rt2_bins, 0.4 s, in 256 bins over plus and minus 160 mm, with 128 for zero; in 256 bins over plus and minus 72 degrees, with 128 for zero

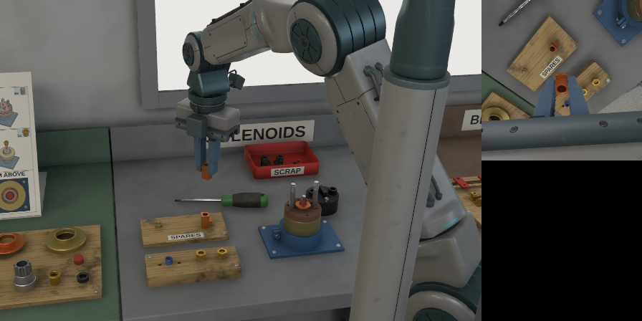R 499 308 166, 0 1 -100, -56 -83 -1, 15. Base. Camera -546 326 730, 88 -7 -47, -6 -100 3

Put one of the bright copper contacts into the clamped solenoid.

0 120 52 139 128 128 78 255 128 128 128
